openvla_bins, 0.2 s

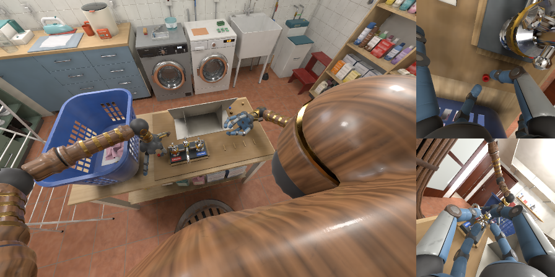R 128 -53 818, -81 43 -40, -59 -69 42, 38, tips 0 -29 179, 28 0 179, 0 29 178, -28 0 179. L -324 94 892, 0 52 85, 96 23 -14, 34, tips 0 27 179, 146 0 157, 0 -27 179, -146 0 157. Base. Head -28 58. Camera 1659, 0 -52 -85

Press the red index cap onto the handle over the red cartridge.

127 128 127 128 128 128 49 128 128 128 128 128 128 128 128 128 128 128 128 127 128 128 128 128 128 45 128 128 128 128 128 128 128 128 128 128 128 128 128 128 128 128 128
